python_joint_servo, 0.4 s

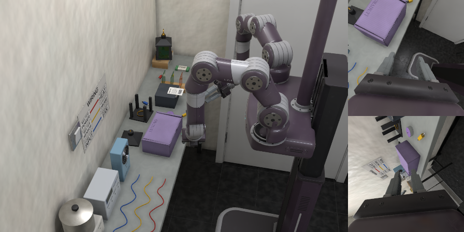R joints 60 69 31 91 -96 -68 -88, 361 -296 132, 71 61 -34, -41 -3 -91, 29. L joints 3 30 44 108 106 36 -5, 362 77 179, 15 -55 -82, -97 -25 -1, 60. Torso joints 863. Base. Camera 143 1342 1382, 18 -75 -64, -97 -23 0
right.servo_j([1.046, 1.206, 0.540, 1.590, -1.680, -1.194, -1.529])
right.gripper.move(0.029)
left.servo_j([0.045, 0.526, 0.768, 1.884, 1.844, 0.620, -0.080])
left.gripper.move(0.060)
torso.move(0.863)
base.move(0.000, 0.000, 0.000)

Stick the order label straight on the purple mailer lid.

right.servo_j([0.983, 1.298, 0.459, 1.411, -1.504, -1.221, -1.407])
